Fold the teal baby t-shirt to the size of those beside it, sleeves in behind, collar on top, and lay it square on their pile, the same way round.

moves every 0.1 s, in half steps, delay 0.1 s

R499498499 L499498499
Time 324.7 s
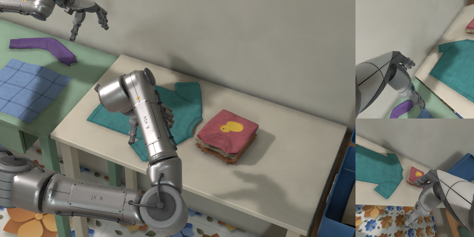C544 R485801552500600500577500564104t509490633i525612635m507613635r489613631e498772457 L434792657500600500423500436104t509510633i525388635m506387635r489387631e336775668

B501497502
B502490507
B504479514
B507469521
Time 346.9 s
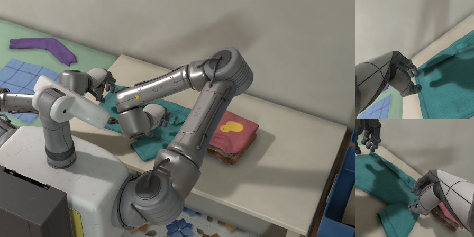C544 R489838592511597523542474587031t515527634i525574636m507574635r489574631e539742546 L447839633511597523458526413031t515473634i525426635m506426635r489426632e344814595

R508490527490500505500 L509494517490500505500
R510490531490500505500 L511494518489500506500
R510490534489500506500 L512494519489500506500
R509492538488500508500 L512494522486500506500
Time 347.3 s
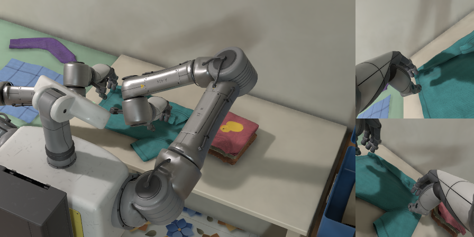C544 R491836599508598516543482589031t515527634i525574636m507574635r489574631e542741544 L449838637507599515457517411031t515473634i525426635m506426635r489426632e348811598

R512492541488500508500 L511496524486500506500
R513494542488500508500 L511496524485500508500e529476521
R512494543488500508500 L512496525485500508500e529474521
R512496543485500508500 L514496526483500509500
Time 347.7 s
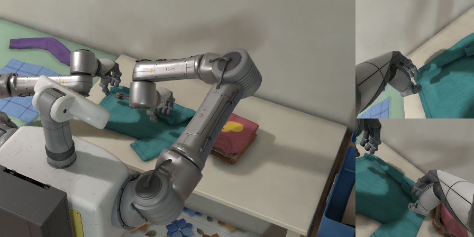C544 R493836606504600507543492590031t515527634i525574636m507574635r489574631e544742543 L451838641503600505457506410031t515473634i525426635m506426635r489426632e353806602

R513498545483500509500 L514498526482500508500
R516502547482500511500 L514502526481500509500
R518506552479500511500 L512506525481500509500
R516510547479500511500 L511508521481500509500
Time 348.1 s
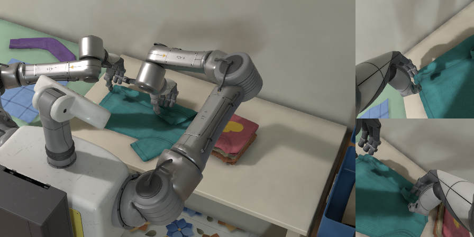C544 R495836618497600491544509590031t515527634i525574636m507574635r489574631e545747545 L454839647495599490457488411031t515473634i525426635m506426635r489426632e360802606

R514514540482500511500 L509508517482500508500
R510516525486498509500 L507510510488500508500
R506520511489500506500 L504514504492500506500
R506524503493500505500 L501514499494500503500
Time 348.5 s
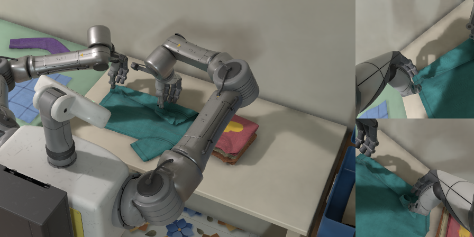C544 R497839624491598480542522588031t515527634i525574636m507574635r489574631e544755547 L455842650490597480458477412031t515473634i525426635m506426635r489426632e366801608

R503526500497500503500 L501514499
R501524499499500501500 L501514499499500501500
R500520497 L501512499499500501500
R500512494 L500506494
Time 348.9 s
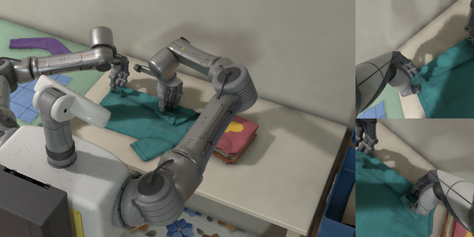C544 R498845624489597477542525587031t515527634i525574636m507574635r489574631e544759548 L455845650489597477458474413031t515473634i525426635m506426635r489426632e367802608

R497504489500500500500 L497502492
R495498485 L494498489
R494496483 L495498487
R494498480 L495500485
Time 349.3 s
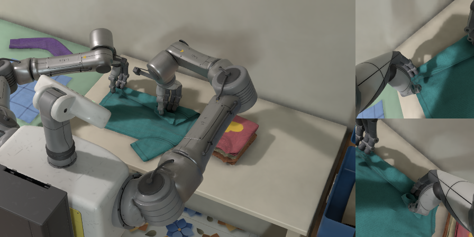C544 R497846622489597477542525587031t515527634i525574636m507574635r489574631e544759548 L454846648489597477458474413031t515473634i525426635m506426635r489426632e365803607

R491498478 L495500485
R491498478 L494498483
R490498475 L494496483
R489498474 L492498482
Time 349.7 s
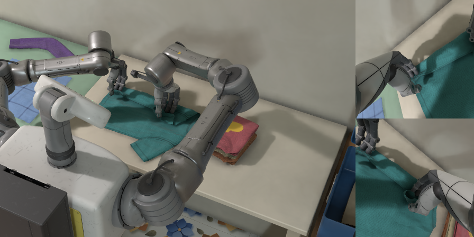C544 R495846617489597477542525587031t515527634i525574636m507574635r489574631e545757547 L453846645489597477458475413031t515473634i525426635m506426635r489426632e363803607

R488498472 L492498479
R488498472 L492500479
R489498471 L492498479
R489498468e500490497 L492498479
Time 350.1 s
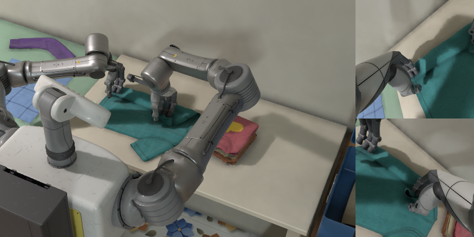C544 R492846613489597477542525587031t515527634i525574636m507574635r489574631e546755546 L451846642489597477458475413031t515473634i525426635m506426635r489426632e361804606

R489500468 L491498478
R487498469 L491498478
R489500468 L491498478
R489500468 L492498476
